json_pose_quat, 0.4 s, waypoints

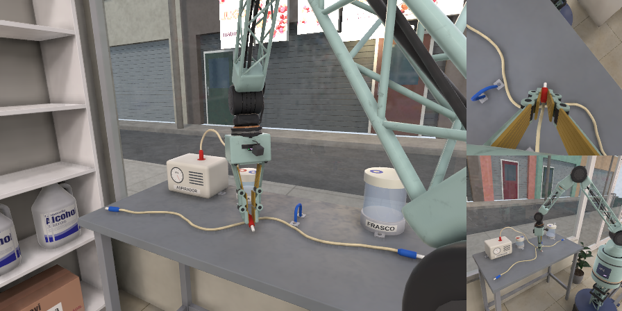R 500 -530 50, -7 7 -100, 74 68 0, 16. Base. Camera 136 188 435, 49 -84 -24, -87 -50 -3
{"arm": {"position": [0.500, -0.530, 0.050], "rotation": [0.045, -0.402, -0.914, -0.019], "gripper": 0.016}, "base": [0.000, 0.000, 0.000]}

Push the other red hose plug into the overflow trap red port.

{"arm": {"position": [0.527, -0.575, 0.158], "rotation": [-0.149, -0.295, -0.944, 0.001], "gripper": 0.000}}
